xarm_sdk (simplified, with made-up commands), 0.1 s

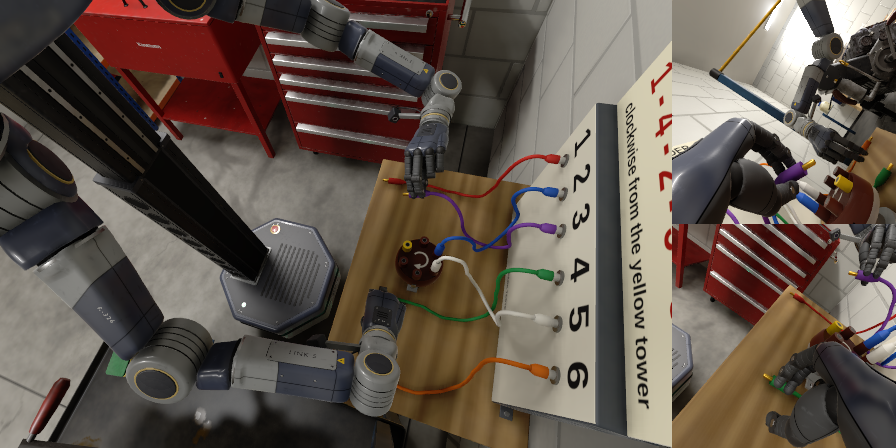R 498 -156 859, -10 8 -99, -4 100 8, 27, tips 15 26 125, 24 68 125, 6 68 126, -10 40 66, -21 39 60. L 536 88 990, 25 -77 -59, 27 64 -72, 11, tips 15 -34 124, 23 -60 125, 6 -60 125, -10 -43 55, -22 -42 51. Base. Camera 546 -274 1586, -24 37 -90, 95 30 -13
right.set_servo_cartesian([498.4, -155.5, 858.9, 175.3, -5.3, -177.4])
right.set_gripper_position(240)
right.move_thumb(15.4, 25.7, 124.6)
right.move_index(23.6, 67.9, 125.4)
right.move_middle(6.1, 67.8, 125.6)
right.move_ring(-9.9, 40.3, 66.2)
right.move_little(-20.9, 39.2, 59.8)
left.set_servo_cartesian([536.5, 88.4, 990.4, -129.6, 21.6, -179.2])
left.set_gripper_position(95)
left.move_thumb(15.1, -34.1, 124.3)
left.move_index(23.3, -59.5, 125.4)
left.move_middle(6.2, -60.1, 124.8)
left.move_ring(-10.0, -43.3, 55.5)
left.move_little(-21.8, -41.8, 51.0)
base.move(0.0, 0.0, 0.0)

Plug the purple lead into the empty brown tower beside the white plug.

right.set_servo_cartesian([498.4, -155.6, 858.8, 175.2, -5.3, -177.4])
right.move_thumb(15.5, 25.8, 124.7)
right.move_middle(6.2, 67.8, 125.6)
right.move_ring(-9.9, 40.2, 65.7)
right.move_little(-21.6, 39.0, 59.0)
left.set_servo_cartesian([536.7, 87.7, 991.4, -129.0, 22.5, -178.8])
left.set_gripper_position(0)
left.move_thumb(18.3, -63.9, 111.2)
left.move_index(21.5, -43.9, 119.5)
left.move_middle(5.4, -46.5, 118.2)
left.move_ring(-10.1, -43.6, 55.3)
left.move_little(-21.4, -41.8, 51.0)
